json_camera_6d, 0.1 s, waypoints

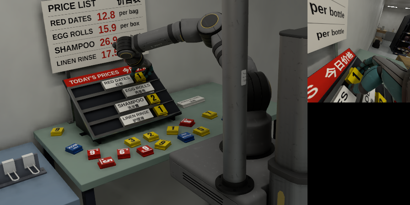R -57 -104 1517, -24 63 74, 85 -24 48, 39, tips 12 13 104, 18 65 105, 3 65 105. Base. Camera 574, -7 -94 -34
{"arm": {"position": [-0.057, -0.104, 1.517], "rotation": [-0.475, -0.741, 0.474, 0.846, -0.237, 0.478], "gripper": 0.039, "thumb": [0.012, 0.013, 0.104], "index": [0.018, 0.065, 0.105], "middle": [0.003, 0.065, 0.105]}, "base": [0.000, 0.000, 0.000]}

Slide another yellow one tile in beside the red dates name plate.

{"arm": {"position": [-0.044, -0.089, 1.460], "rotation": [-0.493, -0.660, 0.568, 0.851, -0.229, 0.472], "gripper": 0.055, "thumb": [0.013, 0.005, 0.104], "index": [0.018, 0.073, 0.105], "middle": [0.003, 0.072, 0.105]}, "base": [0.000, 0.000, 0.000]}
